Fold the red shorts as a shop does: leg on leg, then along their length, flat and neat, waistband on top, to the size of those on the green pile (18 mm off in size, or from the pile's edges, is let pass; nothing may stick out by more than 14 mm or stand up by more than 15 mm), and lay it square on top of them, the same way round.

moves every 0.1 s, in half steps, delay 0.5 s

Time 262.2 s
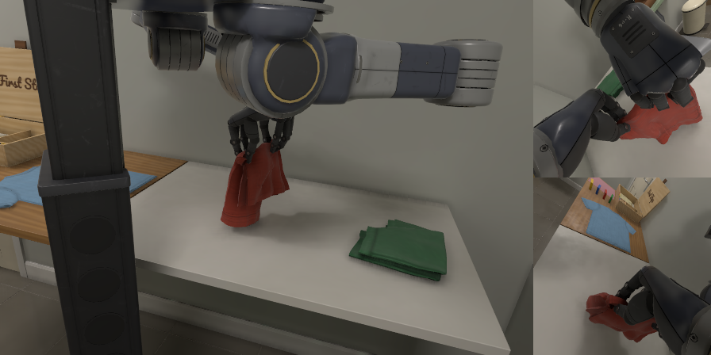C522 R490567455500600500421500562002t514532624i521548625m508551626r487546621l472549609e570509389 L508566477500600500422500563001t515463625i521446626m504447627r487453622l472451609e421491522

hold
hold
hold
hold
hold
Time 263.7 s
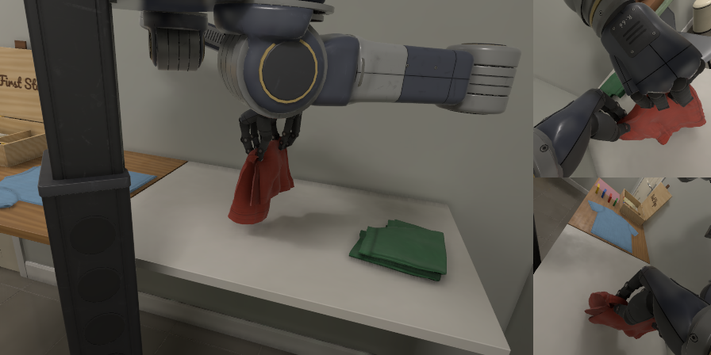C522 R496565453500600500419500558002t514532624i521548625m508551626r487546621l472549609e572510384 L512564476499600500419500558001t515463625i521446626m504447627r487453622l472451609e424492524

hold
hold
hold
hold
hold
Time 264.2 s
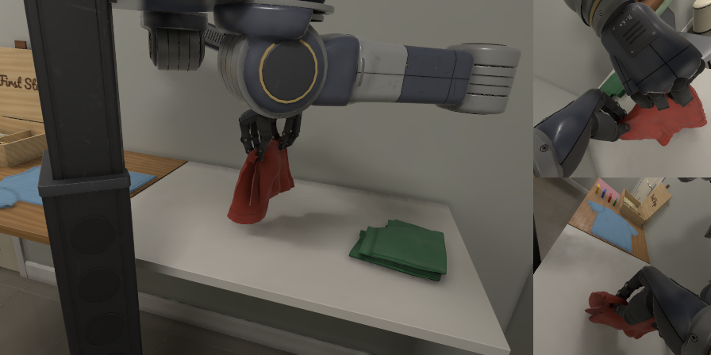C522 R496565453500600500419500558002t514532624i521548625m508551626r487546621l472549609e572510384 L512564476500600500419500558001t515463625i521446626m504447627r487453622l472451609e424492524

hold
hold
hold
hold
hold
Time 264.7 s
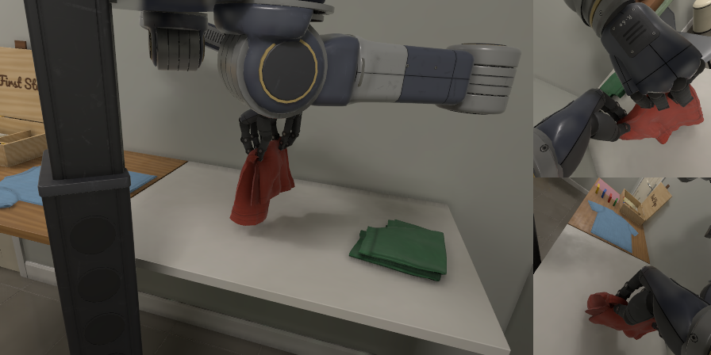C522 R496565453500600500419500558002t514532624i521548625m508551626r487546621l472549609e572510384 L512564476500600500419500558001t515463625i521446626m504447627r487453622l472451609e424492524

hold
hold
hold
hold
hold
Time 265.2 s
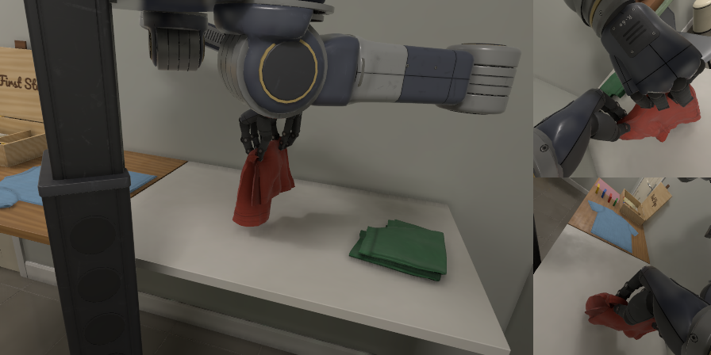C522 R496565453500600500419500558002t514532624i521548625m508551626r487546621l472549609e572510384 L512564476499600500419500558001t515463625i521446626m504447627r487453622l472451609e424492524

hold
hold
hold
hold
hold
